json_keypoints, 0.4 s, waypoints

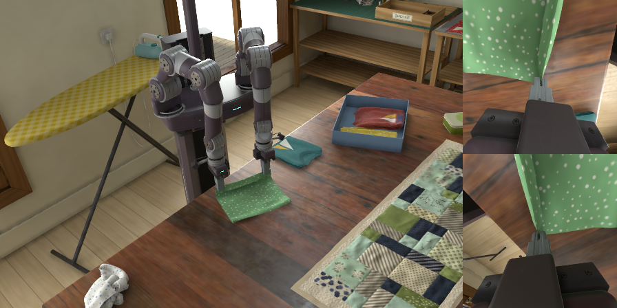R 306 -107 57, 1 0 -100, 100 -4 1, 2. L 313 103 57, 0 0 -100, -100 5 0, 2. Base. Camera 1683 -638 1214, -76 33 -56, 45 89 -9
{"right": {"points": [304.9, -106.6, 176.8, 294.6, -106.3, 56.8, 317.0, -107.2, 56.9]}, "left": {"points": [312.6, 103.4, 177.5, 301.9, 103.7, 57.4, 324.2, 102.7, 57.5]}, "base": [0.0, 0.0, 0.000]}

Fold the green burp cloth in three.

{"right": {"points": [300.7, -106.9, 170.5, 291.9, -106.6, 50.4, 311.9, -107.3, 50.6]}, "left": {"points": [308.5, 103.8, 171.2, 299.1, 104.1, 51.1, 319.1, 103.1, 51.2]}, "base": [0.2, 0.0, 0.000]}
